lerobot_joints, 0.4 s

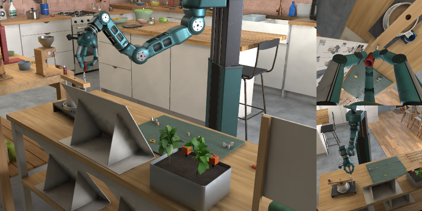R joints -8 60 83 22 -93 164, 673 146 295, 19 15 -97, -78 -57 -25, 16, tips 0 -14 151, 15 9 151, -15 9 152. Torso joints 636. Base. Camera 778 1880 713, -24 -91 -34, -97 26 0
{"j1.pos": -8.3, "j2.pos": 60.4, "j3.pos": 83.2, "j4.pos": 22.5, "j5.pos": -92.6, "j6.pos": 164.2, "grip.pos": 11, "thumb_x.pos": 0.0, "thumb_y.pos": -13.8, "thumb_z.pos": 151.5, "index_x.pos": 14.8, "index_y.pos": 8.5, "index_z.pos": 151.4, "middle_x.pos": -15.5, "middle_y.pos": 8.9, "middle_z.pos": 151.8, "t1.pos": 635.7, "forward.pos": 0.0, "left.pos": 0.0, "turn_left.pos": 0.0}

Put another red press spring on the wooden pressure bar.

{"j1.pos": -7.3, "j2.pos": 60.6, "j3.pos": 82.2, "j4.pos": 21.9, "j5.pos": -92.2, "j6.pos": 163.8, "grip.pos": 1, "thumb_x.pos": 0.0, "thumb_y.pos": -9.6, "thumb_z.pos": 149.7, "index_x.pos": 3.8, "index_y.pos": 5.5, "index_z.pos": 146.4, "middle_x.pos": -2.5, "middle_y.pos": 3.9, "middle_z.pos": 145.8, "t1.pos": 635.7, "forward.pos": 0.2, "left.pos": 0.0, "turn_left.pos": 0.0}
